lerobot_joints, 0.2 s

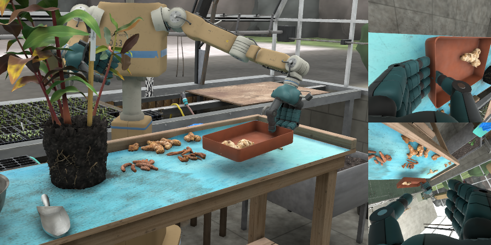R joints 35 7 97 80 -108 -121, 469 27 325, -22 86 -47, -94 -5 35, 91, tips 0 -60 180, 43 57 184, 14 57 184, -14 57 184, -43 57 184. L joints 18 66 41 -92 80 -87, 465 712 127, 35 -28 -89, 63 -64 45, 2, tips 0 18 181, 43 -9 183, 14 -9 183, -14 -9 183, -43 -9 183. Torso joints 692. Camera 2166 571 563, -96 -13 -24, -14 99 2
{"right_j1.pos": 34.8, "right_j2.pos": 7.2, "right_j3.pos": 97.5, "right_j4.pos": 80.4, "right_j5.pos": -107.9, "right_j6.pos": -120.7, "right_grip.pos": 58, "right_thumb_x.pos": 0.0, "right_thumb_y.pos": -59.9, "right_thumb_z.pos": 180.1, "right_index_x.pos": 42.7, "right_index_y.pos": 57.0, "right_index_z.pos": 183.6, "right_middle_x.pos": 14.2, "right_middle_y.pos": 57.0, "right_middle_z.pos": 183.6, "right_ring_x.pos": -14.2, "right_ring_y.pos": 57.0, "right_ring_z.pos": 183.6, "right_little_x.pos": -42.7, "right_little_y.pos": 57.0, "right_little_z.pos": 183.6, "left_j1.pos": 18.1, "left_j2.pos": 66.1, "left_j3.pos": 41.4, "left_j4.pos": -91.7, "left_j5.pos": 79.8, "left_j6.pos": -86.6, "left_grip.pos": 1, "left_thumb_x.pos": 0.0, "left_thumb_y.pos": 18.4, "left_thumb_z.pos": 180.5, "left_index_x.pos": 42.7, "left_index_y.pos": -9.3, "left_index_z.pos": 182.8, "left_middle_x.pos": 14.2, "left_middle_y.pos": -9.3, "left_middle_z.pos": 182.8, "left_ring_x.pos": -14.2, "left_ring_y.pos": -9.3, "left_ring_z.pos": 182.8, "left_little_x.pos": -42.7, "left_little_y.pos": -9.3, "left_little_z.pos": 182.8, "t1.pos": 691.6}

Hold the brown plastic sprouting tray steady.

{"right_j1.pos": 34.8, "right_j2.pos": 7.2, "right_j3.pos": 97.4, "right_j4.pos": 80.4, "right_j5.pos": -108.0, "right_j6.pos": -120.7, "right_grip.pos": 59, "right_thumb_x.pos": 0.0, "right_thumb_y.pos": -61.2, "right_thumb_z.pos": 180.0, "right_index_x.pos": 42.7, "right_index_y.pos": 56.9, "right_index_z.pos": 183.5, "right_middle_x.pos": 14.2, "right_middle_y.pos": 57.4, "right_middle_z.pos": 183.6, "right_ring_x.pos": -14.2, "right_ring_y.pos": 57.4, "right_ring_z.pos": 183.6, "right_little_x.pos": -42.7, "right_little_y.pos": 57.4, "right_little_z.pos": 183.6, "left_j1.pos": 20.0, "left_j2.pos": 64.3, "left_j3.pos": 38.0, "left_j4.pos": -94.8, "left_j5.pos": 79.2, "left_j6.pos": -88.1, "left_grip.pos": 0, "left_thumb_x.pos": 0.0, "left_thumb_y.pos": -5.7, "left_thumb_z.pos": 168.2, "left_index_x.pos": 42.7, "left_index_y.pos": -3.8, "left_index_z.pos": 180.7, "left_middle_x.pos": 14.2, "left_middle_y.pos": -3.8, "left_middle_z.pos": 180.7, "left_ring_x.pos": -14.2, "left_ring_y.pos": -4.1, "left_ring_z.pos": 181.7, "left_little_x.pos": -42.7, "left_little_y.pos": -4.1, "left_little_z.pos": 181.7, "t1.pos": 691.7}
